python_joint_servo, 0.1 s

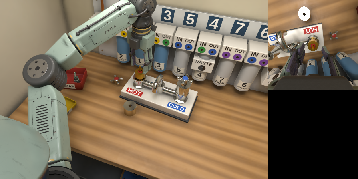R joints -41 109 74 77 -105 -109 156, 780 2 149, 0 0 -100, 30 95 0, 54. Torso joints 584. Camera 154 -194 689, 65 23 -72, 34 -94 1
arm.servo_j([-0.718, 1.895, 1.288, 1.339, -1.840, -1.905, 2.729])
arm.gripper.move(0.054)
torso.move(0.584)

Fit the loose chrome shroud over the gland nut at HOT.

arm.servo_j([-0.719, 1.928, 1.260, 1.323, -1.866, -1.940, 2.753])
arm.gripper.move(0.066)
